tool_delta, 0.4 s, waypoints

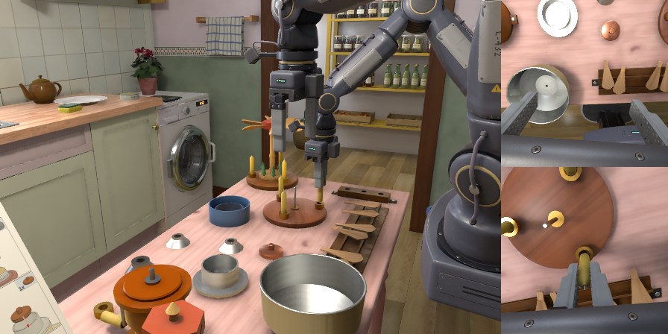R 183 387 1058, 0 100 0, 55 0 83, 13. L 80 182 736, 0 100 0, 55 0 83, 110. Base. Camera 482, 0 31 95, 100 1 0

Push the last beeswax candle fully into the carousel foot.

R501500515500500500487 L500500500 B500500500
